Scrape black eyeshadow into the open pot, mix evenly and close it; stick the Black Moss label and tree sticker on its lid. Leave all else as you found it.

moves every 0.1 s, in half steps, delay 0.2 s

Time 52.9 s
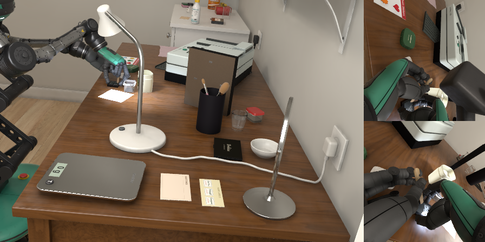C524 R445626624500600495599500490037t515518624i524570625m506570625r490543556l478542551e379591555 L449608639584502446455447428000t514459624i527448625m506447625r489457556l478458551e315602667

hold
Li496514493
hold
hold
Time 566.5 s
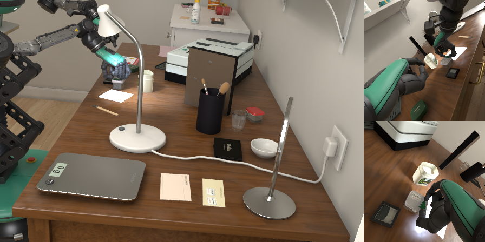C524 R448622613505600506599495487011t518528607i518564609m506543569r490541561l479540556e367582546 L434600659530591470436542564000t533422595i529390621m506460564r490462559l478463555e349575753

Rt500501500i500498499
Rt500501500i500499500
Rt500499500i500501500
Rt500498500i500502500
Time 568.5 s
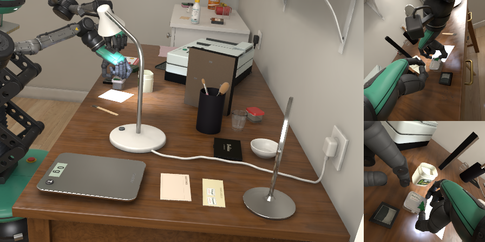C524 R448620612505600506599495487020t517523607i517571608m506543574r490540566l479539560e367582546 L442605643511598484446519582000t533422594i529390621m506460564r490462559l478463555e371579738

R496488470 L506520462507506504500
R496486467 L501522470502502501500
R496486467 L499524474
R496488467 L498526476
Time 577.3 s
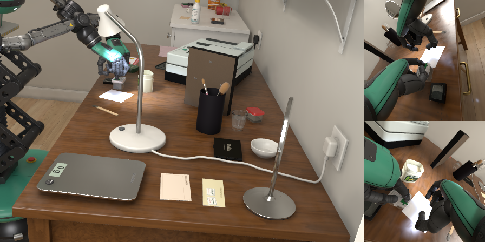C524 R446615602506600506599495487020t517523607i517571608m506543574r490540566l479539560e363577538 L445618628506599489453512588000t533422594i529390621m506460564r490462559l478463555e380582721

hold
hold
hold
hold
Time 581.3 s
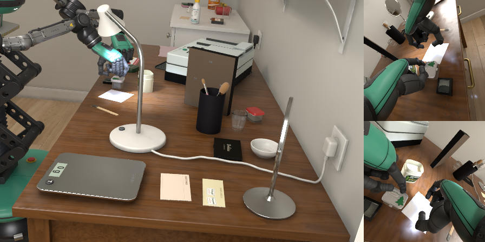C524 R447615602505600506599495487020t517523607i517571608m506543574r490540566l479539560e363577538 L448614633504600492453509588000t533422594i529390621m506460564r490462559l478463555e382580722

L492514514
L497512510
L500512504
L499512502
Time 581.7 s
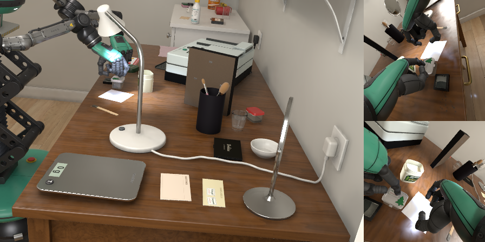C524 R447615602505600506599495487020t517523607i517571608m506543574r490540566l479539560e363577538 L447616635504600492453509588000t533422594i529390621m506460564r490462559l478463555e380580724

L498510499
L498512499
hold
Li499503501
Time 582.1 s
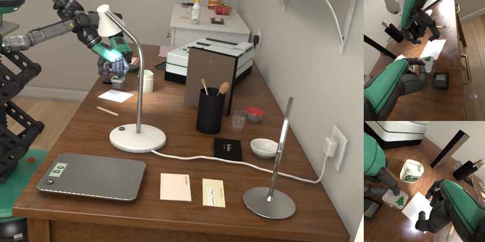C524 R447615602506600506599495487020t517523607i517571608m506543574r490540566l479539560e363577538 L447618636505600492453510588000t533422594i529389621m506460564r490462559l478463555e380581725

L501504498
L502500497i499504502
L503498495i500504502
L504496493i500504501
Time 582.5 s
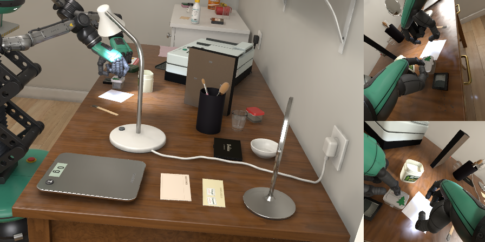C524 R447615602506600506599495487020t517523607i517571608m506543574r490540566l479539560e363577538 L447618635505599491453510588000t533422594i529388621m506460564r490462559l478463555e379581725

L504494493
L503492495
L502488497
L501484498i500498500
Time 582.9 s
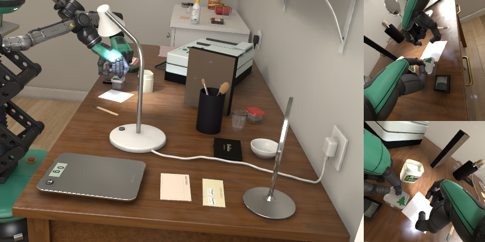C524 R447615602505600506599495487020t517523607i517571608m506543574r490540566l479539560e363577538 L447617634504600492453509588000t533422594i529393622m506460564r490462559l478463555e381581723

L501484498
L501482503i500498500
L497468517
R499500502 L493456535
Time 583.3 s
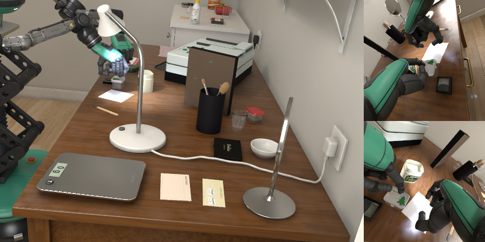C524 R447615602506600506599495487020t517523607i517571608m506543574r490540566l479539560e363577538 L448614634504600492453509588000t533422594i529391622m506460564r490462559l478463555e382580723

R499500513 L485460547493494496500
R501502526 L478470550489486491500
R501502531 L471480550484482488500
R501502531 L469486549482480487500
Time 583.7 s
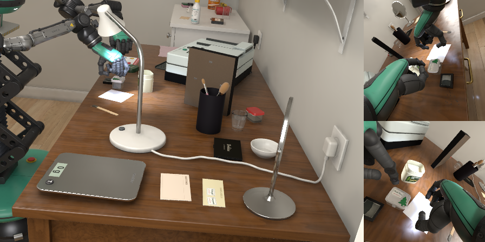C524 R447615603505600506599495487020t517523607i517571608m506543574r490540566l479539560e363577538 L445606641507599489451513586000t533422594i529390622m506460564r490462559l478463555e380578729

R501502531 L467488550480480486500
R500502528 L466488552480478486500
R500500516 L466490552481478485500
R499500506 L469490547483480486500
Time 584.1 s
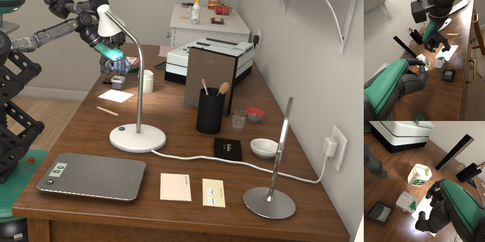C524 R447616610505600506599496487020t517523607i517571608m506543574r490540566l479539560e366580543 L439602652520595477441530575000t533422594i529390622m506460564r490462559l478463555e365578743

L480494527489488491500
hold
hold
hold
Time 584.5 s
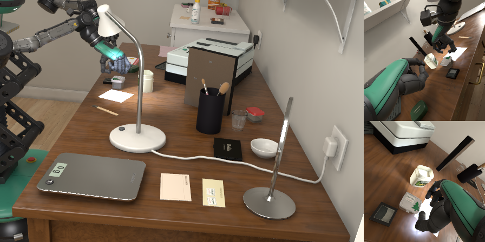C524 R447616612506600506599495487020t517523607i517571608m506543574r490540566l479539560e367581545 L434600659530590470436543564000t533422594i529390622m506460564r490462559l478463555e349575753

hold
hold
hold
hold
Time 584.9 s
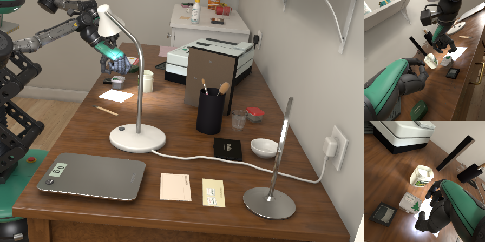C524 R447616612505600506599495487020t517523607i517571608m506543574r490540566l479539560e367581545 L434600659530591470436542564000t533422594i529390622m506460564r490462559l478463555e349575753

hold
hold
hold
hold
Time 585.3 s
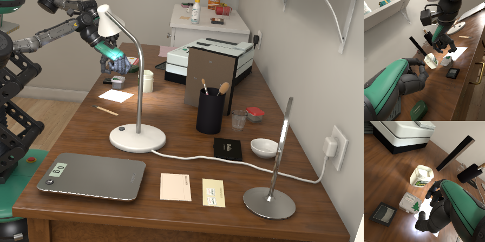C524 R447616612505600506599495487020t517523607i517571608m506543574r490540566l479539560e367581545 L434600659530591470436542564000t533422594i529390622m506460564r490462559l478463555e349575753

hold
hold
hold
R503504506t499495500i499506500
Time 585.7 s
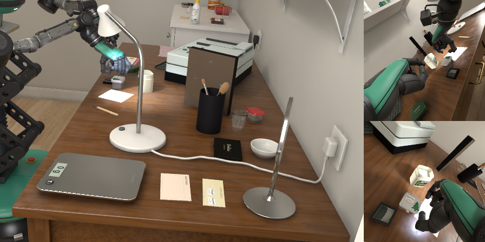C524 R447616612506600506599495487020t517523607i517571608m506543574r490540566l479539560e367581545 L434600659530591470436542564000t533422594i529390622m506460564r490462559l478463555e349575753

R505508512500498500500t499494500
R506508513500496500500
R506508513500496500500e510498506
R506508513499496502500
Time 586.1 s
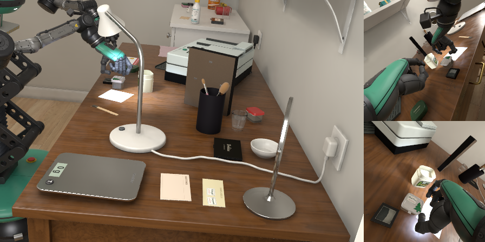C524 R448617613505600506599495488027t516518607i516576608m506543574r490540566l479539560e368582546 L434600659530591470436542564000t533422594i529390622m506460564r490462559l478463555e349575753

R505508512499496502500
R503504506
hold
hold
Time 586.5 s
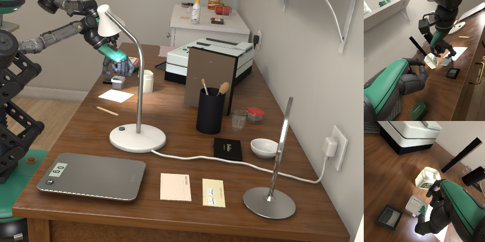C524 R449619616504600506600496491028t516517607i516577608m506543574r490540566l479539560e370581548 L434600659530591470436542564000t533422594i529390622m506460564r490462559l478463555e349575753

hold
hold
hold
hold
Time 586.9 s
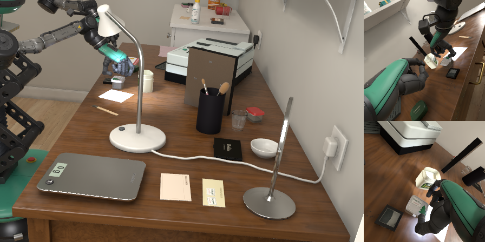C524 R449619616504600506600496491028t516517607i516577608m506543574r490540566l479539560e370582548 L434600659530591470436542564000t533422594i529390622m506460564r490462559l478463555e349575753

hold
hold
R499508502501500503500
R498514503500500507500
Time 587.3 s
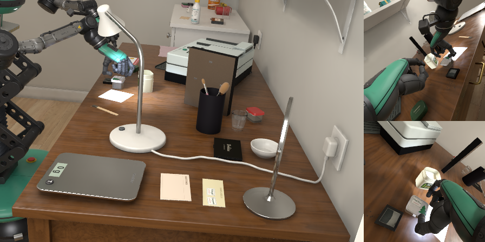C524 R449619616504600506600496491028t516517607i516577608m506543574r490540566l479539560e370582548 L434600659530591470436542564000t533422594i529390622m506460564r490462559l478463555e349575753

R499514502501500505500
R500508500
R500506500
R500504500
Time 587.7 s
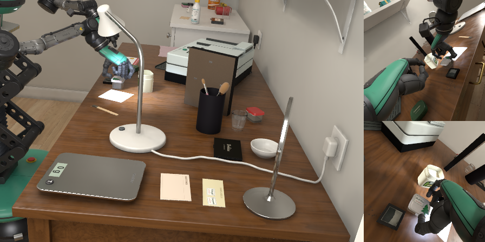C524 R449622616501600507600500491028t516517607i516577608m506543574r490540566l479539560e370582549 L434600659530591470436542564000t533422594i529390622m506460564r490462559l478463555e349575753

hold
hold
R500500500t500503500i500497500
Rt501506500i501495500
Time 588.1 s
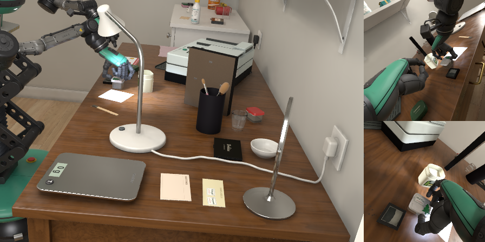C524 R449623616501600507600500491028t516517607i516577608m506543574r490540566l479539560e370582549 L434600659530591470436542564000t533422594i529390622m506460564r490462559l478463555e349575753

Ri501495500
Ri501495500
Rt499499499i500498499
Rt499502498i500496498m500500498r500500498l500500498
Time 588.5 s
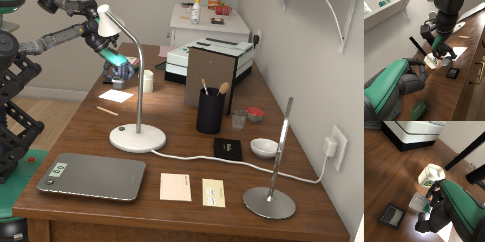C524 R449623616501600507600499491023t517520607i517574608m506543574r490540566l479539560e370582549 L434600659530591470436542564000t533422594i529390622m506460564r490462559l478463555e349575753

Rt500504498i501495498m500500497r500500497
Rm500500497l501500497
Rm500500497r500500497l501501497
Rm500500497r500500497
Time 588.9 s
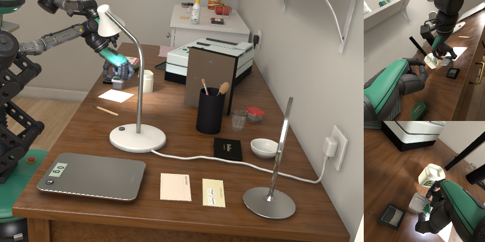C524 R449623616501600507600500491024t516520606i517573608m506543572r490540564l479539558e370582549 L434600659530591470436542564000t533422594i529390622m506460564r490462559l478463555e349575753

Rm500500497l500500498
Rm500500497r500500497l500500498
hold
Rm500500497r500501497l500501498
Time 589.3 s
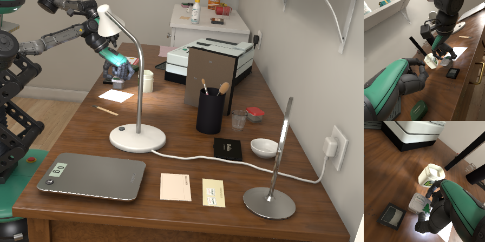C524 R449623616501600507600500491024t517520606i517573608m506543568r490540561l479540555e370582549 L434600659530591470436542564000t533422594i529390622m506460564r490462559l478463555e349575753

hold
hold
Rm500501498r500501498l500501498
hold
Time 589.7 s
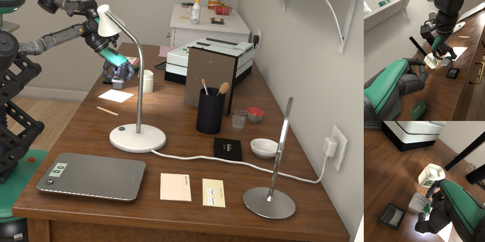C524 R449623616501600507600500491024t517520606i517573608m507543565r490541558l478541553e370582549 L434600659530591470436542564000t533422594i529390622m506460564r490462559l478463555e349575753

R500498500
R500494500m500501499r499502499
R500492500
R500494500
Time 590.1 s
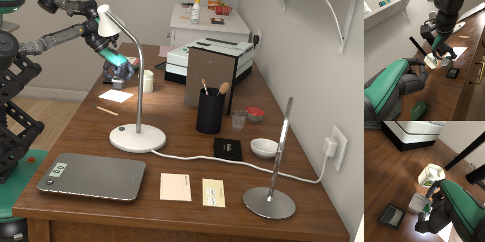C524 R449623616501600507600500491024t517520606i517573608m507544563r490542556l478541551e370582549 L434600659530591470436542564000t533422594i529390622m506460564r490462559l478463555e349575753

R500496500
hold
hold
hold
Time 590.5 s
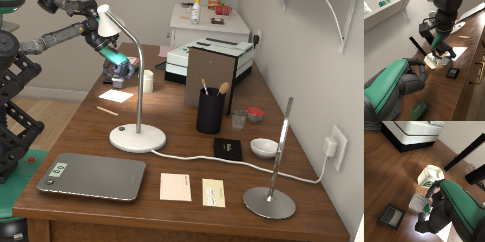C524 R449621616501600507600499491025t517520606i517573608m506545562r489543556l478542551e370582549 L434600659530591470436542564000t533422594i529390622m506460564r490462559l478463555e349575753

hold
hold
hold
hold
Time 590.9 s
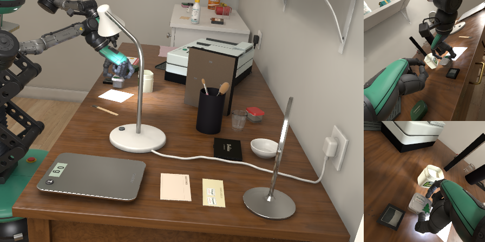C524 R449621616501600507600499491025t517520606i517573608m506545562r489543556l478542551e370582549 L434600659530591470436542564000t533422594i529390622m506460564r490462559l478463555e349575753

hold
hold
hold
hold
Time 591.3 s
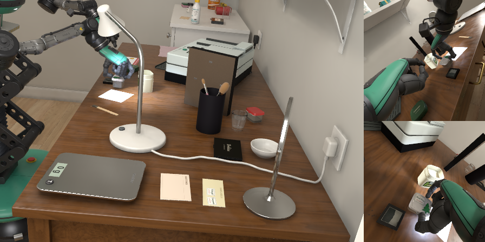C524 R449621616501600507600500491025t517520606i517573608m506545562r489543556l478542551e370582549 L434600659530591470436542564000t533422594i529390622m506460564r490462559l478463555e349575753

hold
hold
hold
hold
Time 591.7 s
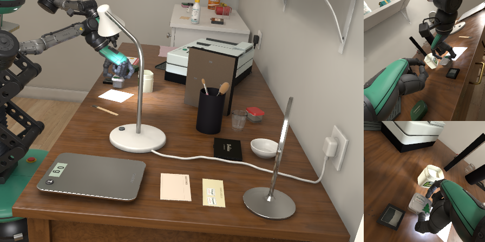C524 R449621616501600507600500491025t517520606i517573608m506545562r489543556l478542551e370582549 L434600659530591470436542564000t533422594i529390622m506460564r490462559l478463555e349575753

hold
hold
hold
hold
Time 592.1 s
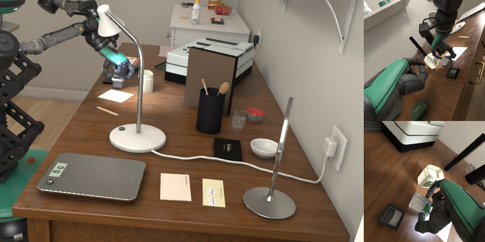C524 R449621616501600507600500491025t517520606i517573608m506545562r489543556l478542551e370582549 L434600659530591470436542564000t533422594i529390622m506460564r490462559l478463555e349575753

hold
hold
hold
hold
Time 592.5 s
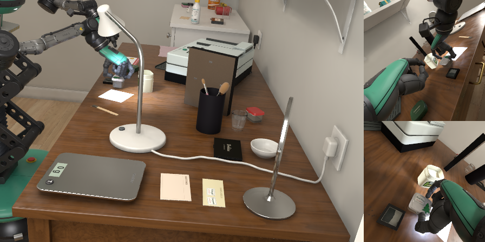C524 R449621616501600507600500491025t517520606i517573608m506545562r489543556l478542551e370582549 L434600659530591470436542564000t533422594i529390622m506460564r490462559l478463555e349575753

R504500493
R510500487
R510502487
R508502491
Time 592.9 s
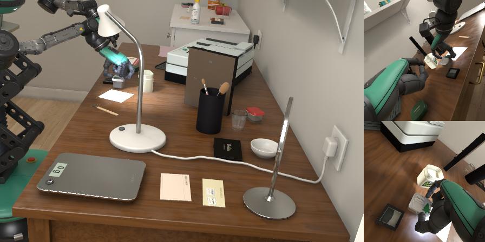C524 R450622615501600507600499491025t517520606i517573608m506545562r489543556l478542551e370582549 L434600659530591470436542564000t533422594i529390622m506460564r490462559l478463555e349575753

R503504495
R501506498t500503500i500496499
Rt500501500i500499500
Rt500499500i500501500
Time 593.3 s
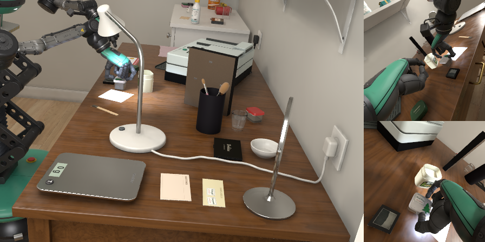C524 R451622613501600507600500491025t517520607i517573608m506545562r489543556l478542551e370582548 L434600659530591470436542564000t533422594i529390622m506460564r490462559l478463555e349575753

Rt500498500i500502500
Rt499498500i500503500
Rt500498500m500499504r500499502l500499501
Rm500499506r500498506l501498505
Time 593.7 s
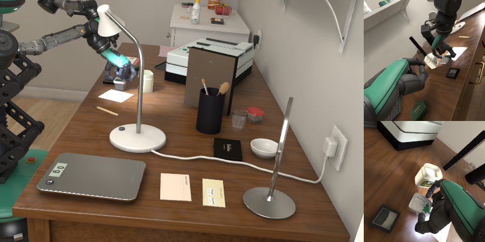C524 R451623613501600507600500491027t517518607i517575608m506545562r489543556l478542551e370582548 L434600659530591470436542564000t533422594i529390622m506460564r490462559l478463555e349575753

Ri499501500m500500506r500499504l501499504
R500498500i499500500m500500506r501497504l501498504
R500492500m500500505r501498504l500499504
R500486500m500499504
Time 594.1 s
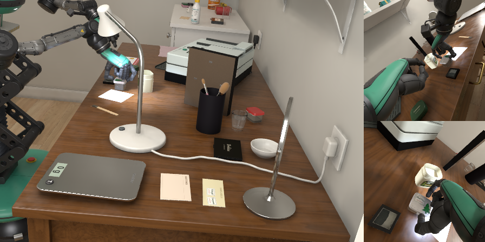C524 R451623613501600507600500491029t517517607i516576608m506544569r490542560l478540555e370582548 L434600659530591470436542564000t533422594i529390622m506460564r490462559l478463555e349575753

R500484500m500499503r500500502l500501503
R500484500r500500502l501500502
hold
R500496500
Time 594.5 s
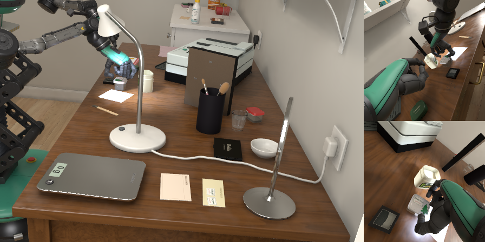C524 R451620614501600507600499491028t517517607i516576608m506543574r491540564l478539559e370581548 L434600659530591470436542564000t533422594i529390622m506460564r490462559l478463555e349575753

Rr499501501
hold
hold
hold
